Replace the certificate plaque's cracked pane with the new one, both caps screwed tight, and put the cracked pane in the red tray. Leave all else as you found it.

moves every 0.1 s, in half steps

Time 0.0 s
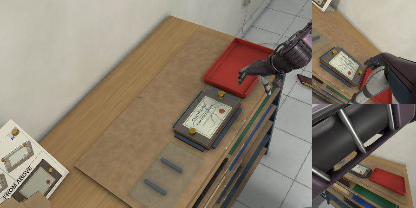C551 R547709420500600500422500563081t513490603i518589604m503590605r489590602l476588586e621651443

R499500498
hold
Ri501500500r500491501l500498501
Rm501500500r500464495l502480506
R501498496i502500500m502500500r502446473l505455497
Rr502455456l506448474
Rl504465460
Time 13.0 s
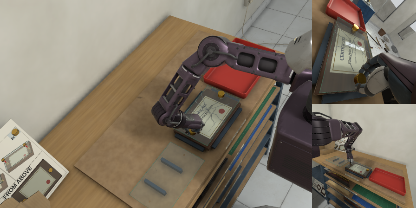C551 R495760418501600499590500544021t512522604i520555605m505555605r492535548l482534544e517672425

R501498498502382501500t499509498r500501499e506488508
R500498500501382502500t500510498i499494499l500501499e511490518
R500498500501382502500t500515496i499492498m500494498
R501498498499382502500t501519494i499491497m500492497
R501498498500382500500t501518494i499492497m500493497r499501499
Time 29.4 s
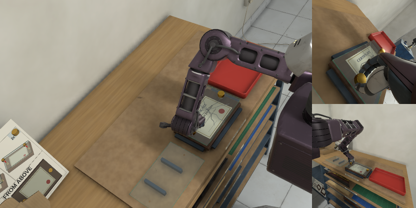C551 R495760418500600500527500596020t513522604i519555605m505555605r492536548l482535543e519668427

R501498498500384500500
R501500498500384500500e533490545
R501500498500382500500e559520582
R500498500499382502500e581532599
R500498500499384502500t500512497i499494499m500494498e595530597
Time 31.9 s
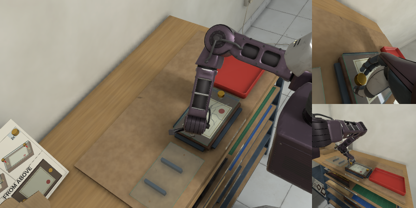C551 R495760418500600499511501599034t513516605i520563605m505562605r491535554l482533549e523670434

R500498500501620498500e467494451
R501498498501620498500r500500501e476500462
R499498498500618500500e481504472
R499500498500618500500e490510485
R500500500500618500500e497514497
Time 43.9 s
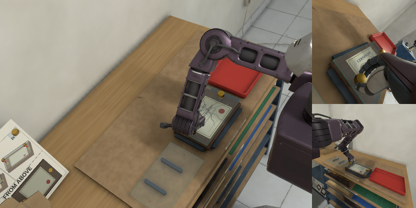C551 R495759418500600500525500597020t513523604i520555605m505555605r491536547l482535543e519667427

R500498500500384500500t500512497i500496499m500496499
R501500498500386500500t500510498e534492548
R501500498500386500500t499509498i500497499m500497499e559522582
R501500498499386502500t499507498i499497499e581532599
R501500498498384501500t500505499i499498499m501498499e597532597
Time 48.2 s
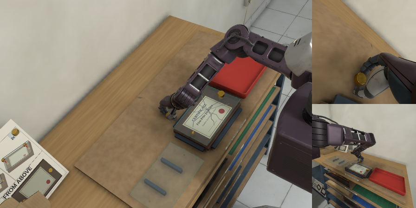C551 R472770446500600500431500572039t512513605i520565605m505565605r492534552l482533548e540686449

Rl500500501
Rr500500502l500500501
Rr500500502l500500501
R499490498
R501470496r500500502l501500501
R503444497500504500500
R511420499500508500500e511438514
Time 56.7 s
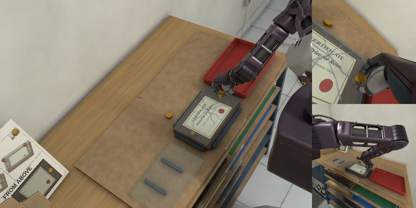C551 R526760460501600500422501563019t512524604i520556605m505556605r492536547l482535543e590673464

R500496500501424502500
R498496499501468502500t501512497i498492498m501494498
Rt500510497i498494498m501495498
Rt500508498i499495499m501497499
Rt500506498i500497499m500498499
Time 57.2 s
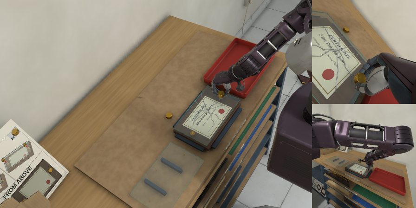C551 R526760460500600501409500542020t512523604i520556605m505555605r492536547l482535543e598675463

R501498498499504502500t500504500i500498500m500499500e508510500
R499498498500510500500t500501500i500499500m500499500e508512500
R499498498500534500500t500499500i499502500m500502500
R499500498500572500500t500497500i499504500m500504500
R501500498500604500500t501494500i499507500m500507500r500500501l500500501e462552503
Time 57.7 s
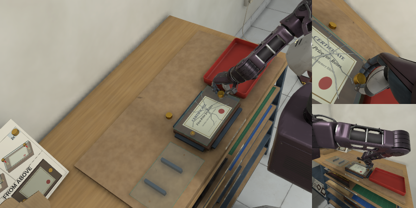C551 R526760460500600500430500571026t512520605i519559606m505558605r492536547l482535543e597678464

R499500498500616500500i500505500r500498503l500499503
R500504494499610498500r500498505l501497504e396504505
R497502495499592498500t500499500r500499503l500499503e368442503
R499496502502580499500r500500502
R503496503503580497500r500500502l500500501e393438481
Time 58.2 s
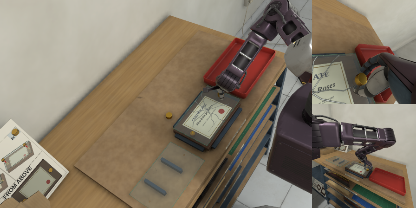C551 R526760460500600499507501600034t513516605i519563605m505563606r492534551l481534547e573676464

R504498501501594496500e393450473
R502498501501610498500l501500501e398456466
R501498498501618498500r500500502l501500501e415470464
R498496499501618498500l500500501e443490475
R498496499501618498500r500500502l500500501e469512487
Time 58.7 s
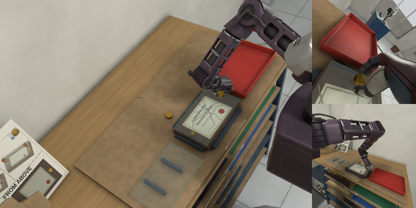C551 R526760460500600500586500551034t513516605i519563605m505563606r492534554l482533548e551668456

R501498498500618500500l500500501e485516494
R501500498500620500500l500500501e492518498
R501498498500618500500e499514502
R501498498500616500500l500500501
R501498498500616500500
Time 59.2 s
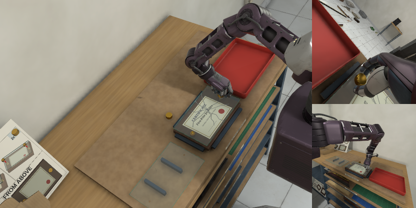C551 R526760460500600500587500450034t513516605i519563605m505563606r492534555l482533550e550672456

R501498498500616500500
R501500496499618502500
R501500496499618502500
R501498496499616502500
R501498496499616502500
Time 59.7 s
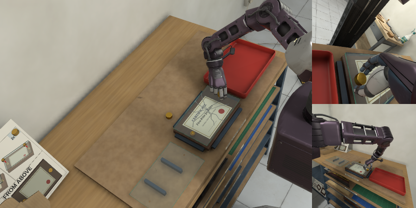C551 R526760460500600500500500400034t513516605i519563605m505563606r492534555l482533550e567675463

R501498496499616502500
R501498498499616502500
R501498496500616500500
R501498496500606500500e609520497
R501498496502598501500
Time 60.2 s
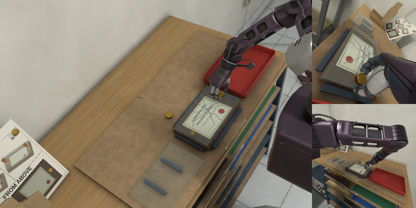C551 R526761460501600500421501438034t513516605i519563605m505563606r492534555l482533550e591674464

R501496498501572502500
R497494495501534504500
R497498495
hold
hold
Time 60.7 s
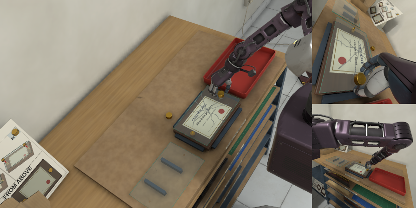C551 R526760460500600501406500467034t513516605i519563605m505563605r492534555l482533550e596671464

hold
Rt500503500i500498500m500498500
R499500496500498500500t500506500i500495500m500495500
Rt500506500i500495500m500495500
R499500498500498500500t500505500i500494500m500494500e506512500
R499498498500496500500t501510498i500495499m500495499e511512499
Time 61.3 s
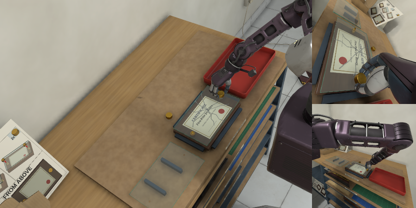C551 R526760460500600500406500466024t513521605i519558606m505558606r492534555l482533550e596672464

R499498498500490500500t502523492i499489497m499490496r500500498l501500498e513520500
R499500498500478500500t502524491m499490495
R499498498500442500500t501522492i499490497m500490496r500500497
R499498498500406500500t501519494m500492497l501500498
R499498498500386500500t500517494i499490497r500500498
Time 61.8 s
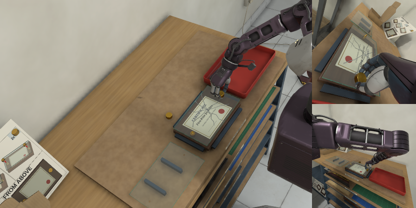C551 R526760460500600500426500433019t513524604i520556605m505556605r492534553l482533548e594679464

R499498496500384500500t500514496i499492498m500494498r500500498l500500498
R499498496500382500500t499511497i499494499m500495499r500500498l500500498
R499498496502380501500t499509498i499495499m501497499r500500498e395504494
R499498496502382499500t499507498i499496499r500500498l500500498
R499500496502382499500t499506498i499497499m501499499r500501498l500501499e389472480
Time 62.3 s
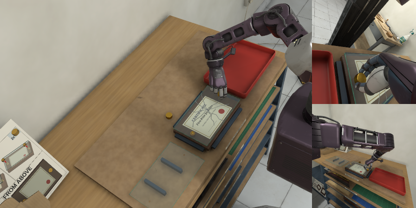C551 R526760460499600499519500402020t513523605i520556605m505556605r492534550l482533545e571682463

R501500496502382499500t499505499i499498500m500499500r500501499
R500496500502382499500t499507498r500501500l500501501
R502498499502380499500t499511498i500496499m500498500e418452466
R502498499502380499500t499515496i499493498m500495498l500501500
R502498499502380499500t499512497m500496498r499501499l500500499
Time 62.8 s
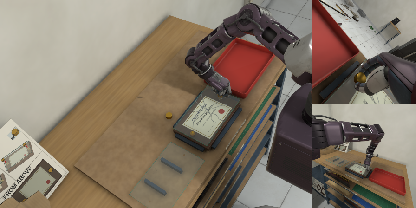C551 R526760460500600498595500468020t514523605i520556605m505555605r492535549l482534545e549672456

R502498501502382501500t498510498i499495499m500497499l500500498
R502498501502382501500t498508498i500496499m500499500r500501498
R502498499502382501500t499507498r500500499e512478503
R502498499502382501500t500506498i500497499e531490515
R502498499501384502500t500505499i500498500m500499500r500499501l500500501e544496521
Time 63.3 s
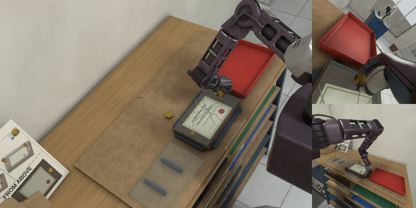C551 R526760460501600499576500565021t512523604i520556605m505556605r492536548l482534543e549666455

R502498499501382502500r500499502l501500502e557502525
R501498498500384500500t500509498i499497499m500498499e576512531
R501498498500384500500r500500501e597520533
R501498498499384502500t500506499m500499499e624530532
R501498496499384504500e649540525
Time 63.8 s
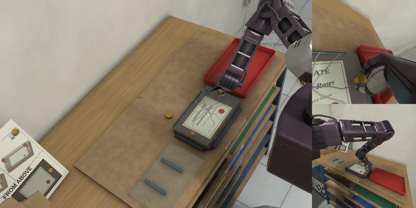C551 R526760460502600500482501598021t513523605i519556605m505556605r492535550l482534545e570669463

R501498498499382502500t500509498i500496499m500497499e655542512
R501498498501380502500t500512497i500494499m500495499r500501499l500500499e642534498
R501496498501388502500r500501498e615524490
R500496500501428504500l500500498
R500496500499470504500t500509498i499496499m500496499r500501498e533508495
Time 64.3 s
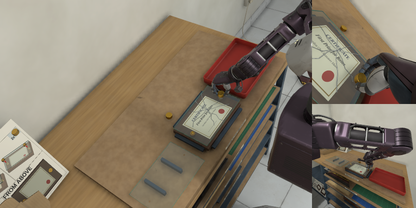C551 R526760460501600501411500545020t512523605i520556605m505556605r492536548l482534544e599676463

Rt500507498i499497499m500497499r500500499
Rt500505499m500498499r500500501l500500501
Rt500504499i499498499m500499499r500499502l500500502
R499498498500504500500t500502500i500499500m500499500r500500501l500500501
R499498498500510500500t500501500i500499500m500499500r500500499l500500499
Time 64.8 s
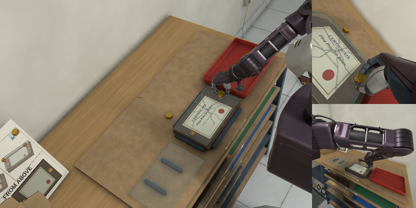C551 R526760460500600500410500544021t513522605i520556605m505556605r492535549l482534544e600677463

R499498498500536500500t500498500i500502500m500502500l500500499
R499500498500576500500t500497500i500504500m500504500e481542501
R501500498500606500500t500494500i500507500m500507500r500500501l500500501
R501502496498618499500t500494499i500505500m500505500l500500502e419530507
R497502495498612499500t500497500r500499505l500499503e377480508
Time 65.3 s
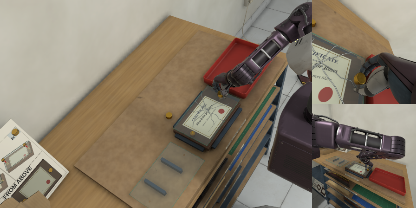C551 R526760460500600500447500585031t512518605i520561606m505561606r492535548l482534544e591684464

R497500497501596498500l501498503e358436500
R499496502503586497500l501498503
R501496502503590497500r500500502e380438475
R504498501501602496500r500500502e393456468
R502496501501614498500l500500501e413470468
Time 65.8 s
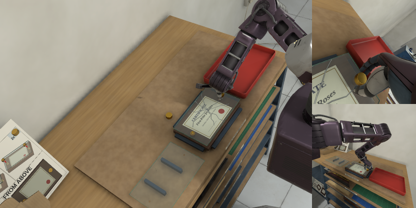C551 R526760460500600500537500593034t512516605i520563605m505563606r492534553l482532548e560670460

R500496500501620498500l500500501e438492476
R501498498501618498500r500500501e454500480
R501498498499620498500l500500501e465502484
R499498498500620500500r500499501e478506489
R499498498500618500500l500501501e493508496
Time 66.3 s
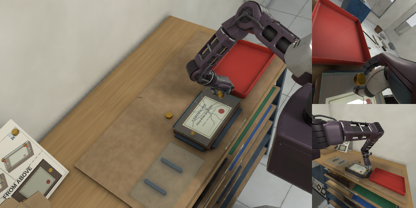C551 R526760460500600500599500513034t512516605i520563605m505563606r492534555l482532549e549670455

R501498498500616500500
R501498498500616500500e527520514
R501498498500618500500
R501500498499618502500
R501500496499614502500e577520529
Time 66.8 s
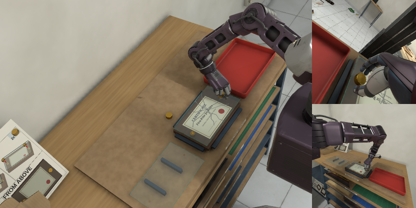C551 R526760460500600500561500421034t512516605i520563605m505563606r492534555l482533550e556674459

R501498496499618502500e599522531
R503498497499616502500
R503498497499618502500
R501498498499618502500
R501498496500618500500
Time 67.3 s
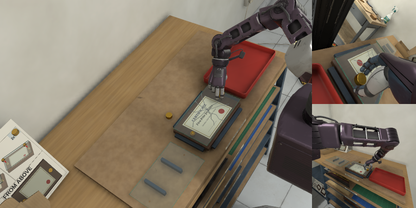C551 R526760460500600500472500404034t512516605i520563605m505563606r492534555l482533550e581676464

R501498496500612500500
R499498496501602502500
R499498496501590502500e569502493
R499496496501558502500
R499496498499524502500
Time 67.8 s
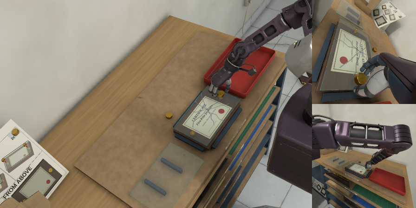C551 R526760460500600501406500465034t512516605i520563605m505563606r492534555l482533550e597673464

hold
hold
hold
Rt500507500i500495500m500494500
hold
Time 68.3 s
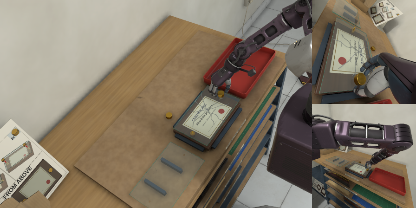C551 R526760460500600500406500467033t512517605i520562605m505562606r492534555l482533550e597673464

R499500496500498500500i500495500m500494500e506512500
R499500496500494500500t500505499m500498499e511516499
R499500498500490500500t502516495i499493498m500493497r500500498l500500499e511518499
R499500498502478501500t503524491i499490497m500490495l501500498
R499498498502442501500m500490496r500500497
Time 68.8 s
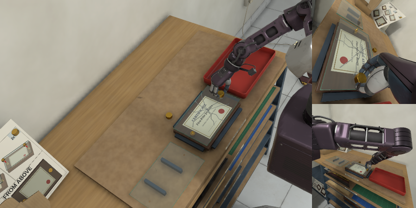C551 R526760460500600501409500459020t513524604i520556605m505556605r492534554l482533549e598676463

R499498498500406500500t502523492i499489497m500489496l501500498
R497498495498388499500r500500498l500500498
R497498495500382500500t500521492r500500498l500500498
R499498496500380500500t500519493i498492497m499492497r500500498l500500498
R499498496500384500500t499515495i499494498m500494498r500500498e402508494
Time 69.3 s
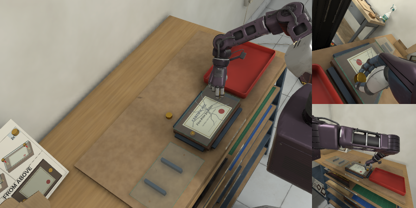C551 R526760460499600500479500402019t514524604i520556605m505555605r492533551l482533546e581683464

R499498496500384500500t499511497i499496499m500496499r500500498l500500498e400490487
R499498496502384499500t499510497m500497499r500500498e387460479
R499498496502384499500t499511497l500501498
R501496498504384499500t498512497r499501499
R502498499502382499500t498515496i499494499m500495499e418454466
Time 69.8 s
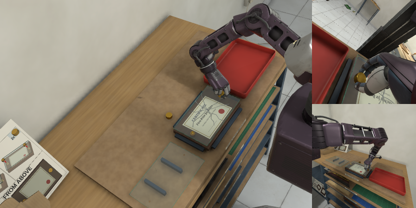C551 R526760460499600499572500431020t514523604i520556605m505555605r492533549l482534544e556675459

R502498499502382499500t498516495i499493498m500495498r500501499l500501499
R502498499502382499500t498516495i499492498m500493498r500501499
R502498499502382501500t498515496i499493498m500494498
R502498499502380501500t498514496m500495498r500501499e497474495
R502498499502382501500t498513496i499494498e512482503
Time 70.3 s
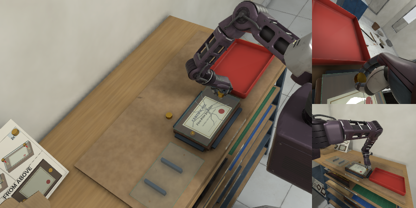C551 R526760460501600499596500528020t513523604i520556605m505555605r492535547l482535543e547667454

R502498499502384501500t498512497i499495499r500501499e528486512
R502498499501382502500t498511497m500496499e539492518
R501498498501382502500e555498525
R501498498501382502500e574510530
R501498498499382502500t499510497i500496499e600516536
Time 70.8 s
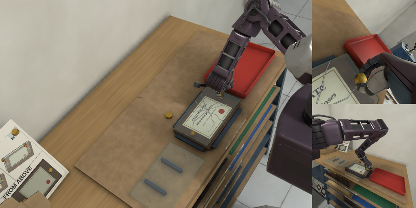C551 R526760460501600500525500597020t511523604i520556605m505556605r492536547l482535543e558666459

R501498498499382502500t500509498i500497499m501496499e623526534
R501498496499380502500m501497499e647538526
R501498496499380502500t500509498r500500501e655546512
R501498496499382502500e644538499
R501496498501386504500l500500501e618528489
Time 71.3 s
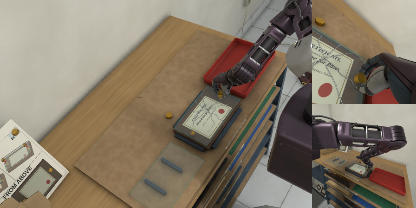C551 R526760460502600500430502571021t512523605i520556605m506556605r492536547l482535543e591675464

R499496498501422504500e576516491
R499496498501466504500
hold
hold
R499498498498506501500t499508498l500500499
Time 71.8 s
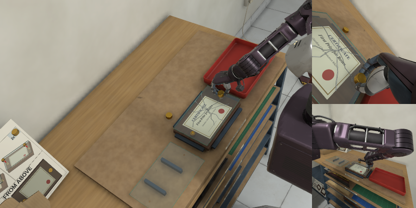C551 R526760460500600501410500543021t512523605i520556605m506556605r492536548l482535544e601677463

R499498498498520501500t500503500i500499500m500499500l500500499
R499498498500556500500t500499500i500501500m500501500l500500501
R499498498500592500500t500497500i500503500m500503500l500500501e465540504
R497500495500614500500t501495500i500505500m500505500
R498502493498616499500t501494499m500506499r500499503l501499502e400510508
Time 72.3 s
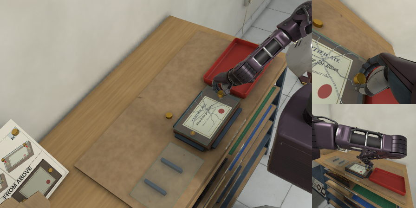C551 R526760460500600500448500585026t512520605i520559605m506559605r492536548l481535544e593683464

R497502495501602498500t501496500m500504500l500499502e363454504
R498498499503590497500l501498503
R501496502503590497500r500498503l501498503e373430479
R504496501501600498500r500498503e391446472
R502496501501612498500l500499502e405464468
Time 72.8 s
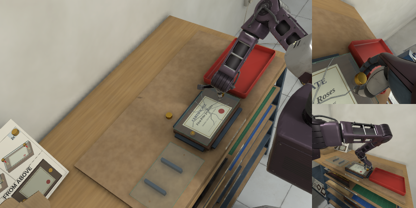C551 R526760460500600499530501595034t512516605i520562605m506563605r492533552l482532548e562671461

R500498500501618498500i499501500r500500502l500500501e429486473
R499498498501618498500l500500501e447494476
R501498498501620498500e459502482
R501498498500618500500r500501501e476504489
R501498498500618500500l500501501e487506494
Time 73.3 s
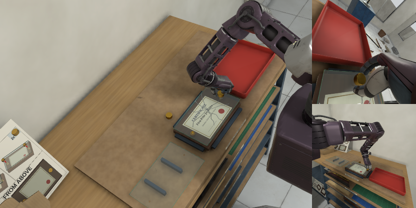C551 R526760460500600500598500521034t512516605i519562605m506563605r492533554l482532549e550669456

R501500498500618500500e498516501
R499498498500616500500r500500501
R501498498500616500500e532522518
R501498498499616502500
R501498496499616502500
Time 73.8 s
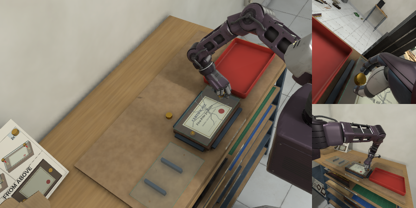C551 R526760460500600500567500426034t512516605i519563605m506563605r492534555l482533550e555674458

R501498496499616502500
R501500496499616502500
R501500496499618502500
R501498496499618502500
R501496496499618502500
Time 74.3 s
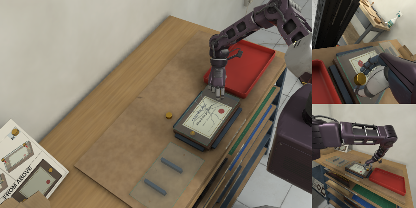C551 R526760460500600500470500405034t512516605i519563605m506563605r492534556l482533550e576673464

R501496496499614502500e630526503
R501498496499604502500
R504498501502598501500
R497496495501572502500
R495496494501536502500e543520496
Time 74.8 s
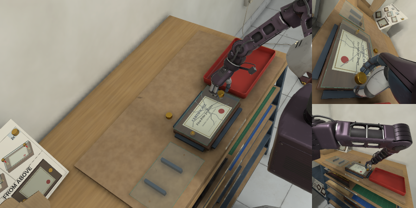C551 R526760460500600500407500463034t513516605i519563605m506563605r492534556l482533550e595672464

R497498495499510502500
hold
hold
hold
hold
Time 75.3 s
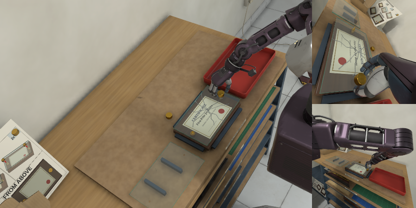C551 R526760460500600500406500467034t513516605i519563605m506563605r492534556l482533550e600676463

R499498496
R499498496
hold
hold
Rt500506500i500496500m500495500
R499500498500498500500
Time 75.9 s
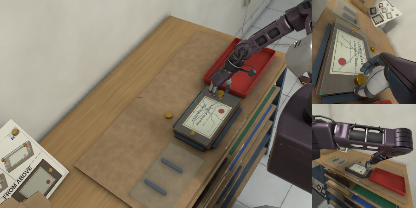C551 R526760460500600500406500467033t513517605i519562605m506562605r492534556l482533550e600676463

Rt500506500i500496500m500494500
R501500498500496500500t500504500i500496500m500496500
R501500498502490499500t500505499i500499500m500498499
R499500498502478499500t501517495i500494499m499493497r500500498l500500498
R498500499501442498500t503527489i499489496m499488494
